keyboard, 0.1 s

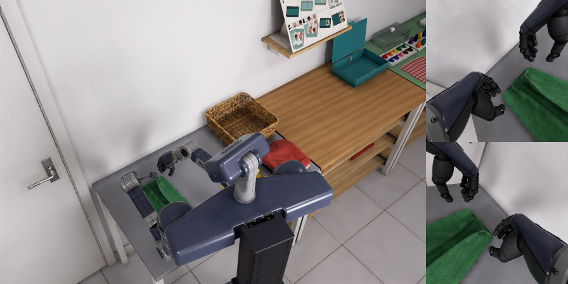R -230 1501 1217, -8 99 -7, -85 -3 52, 26, tips 15 26 125, 21 67 125, 4 68 126, -12 68 122, -27 70 109. L -354 1501 1123, 8 99 7, 35 4 -93, 27, tips 15 -26 124, 21 -68 125, 4 -68 125, -12 -68 122, -28 -69 109. Base. Camera 2389, 0 73 69, 100 0 0

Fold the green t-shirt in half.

R> d7 w4 e1 L> d6 w5 e1 B 0 0 0.7
